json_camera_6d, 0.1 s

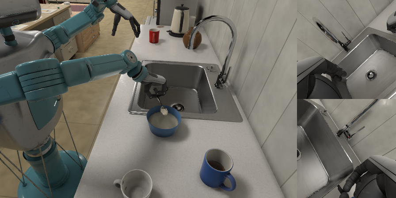R 42 -4 788, 14 82 55, 95 -26 14, 0, tips 18 36 106, 19 54 108, 6 38 69. L -113 -315 905, -3 79 61, -100 -7 5, 96, tips 15 12 123, 21 -106 124, 4 -106 125. Camera 560, 3 -79 -61
{"right": {"position": [0.042, -0.004, 0.788], "rotation": [-0.260, -0.510, 0.820, 0.955, -0.263, 0.139], "gripper": 0.000, "thumb": [0.018, 0.036, 0.106], "index": [0.019, 0.054, 0.108], "middle": [0.006, 0.038, 0.069]}, "left": {"position": [-0.113, -0.315, 0.905], "rotation": [-0.080, 0.611, -0.788, -0.996, -0.070, 0.047], "gripper": 0.096, "thumb": [0.015, 0.012, 0.123], "index": [0.021, -0.106, 0.124], "middle": [0.004, -0.106, 0.125]}}

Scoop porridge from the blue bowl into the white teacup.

{"right": {"position": [0.041, -0.003, 0.789], "rotation": [-0.256, -0.633, 0.731, 0.961, -0.251, 0.119], "gripper": 0.000, "thumb": [0.018, 0.040, 0.104], "index": [0.020, 0.050, 0.106], "middle": [0.006, 0.038, 0.069]}, "left": {"position": [-0.113, -0.315, 0.905], "rotation": [-0.080, 0.611, -0.788, -0.996, -0.070, 0.047], "gripper": 0.096, "thumb": [0.015, 0.012, 0.123], "index": [0.021, -0.106, 0.124], "middle": [0.004, -0.106, 0.125]}}
